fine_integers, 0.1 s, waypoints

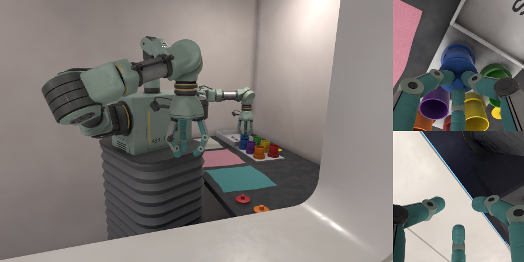R 382 -131 1169, 0 0 -100, 0 100 0, 39, tips 0 -28 146, 24 14 146, -24 14 146. L -66 715 979, 0 0 -100, -58 81 0, 10, tips 0 13 146, 12 -7 147, -10 -7 146. Base. Camera 919 -583 1396, -72 65 -24, 67 74 1
38152,-13085,116927,-29,-31386,5,3949,0,-2787,14640,2390,1395,14609,-2392,1394,14609,-6640,71494,97929,9603,-29888,-62,1013,0,1272,14642,1213,-743,14657,-1038,-650,14631,0,0,0

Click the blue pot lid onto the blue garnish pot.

38189,-13078,116919,-30,-31397,-11,3950,0,-2804,14643,2427,1404,14619,-2428,1403,14619,-6619,71521,97331,9537,-29932,-74,0,0,-77,13972,-505,440,13555,634,178,13632,13,9,-7
